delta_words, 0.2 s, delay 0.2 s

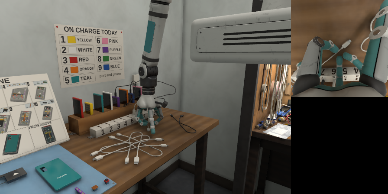R 11 337 858, 0 100 0, -98 0 18, 19, tips 0 -18 132, 113 -37 129, 10 14 132, -11 14 133, -113 -37 129. Base. Camera 354, 0 23 97, 100 1 0

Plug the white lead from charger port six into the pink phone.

R left 1 down 19 tipaway 0 open 1t500500500i501500499m500500500r500500500l500500500 B500500500
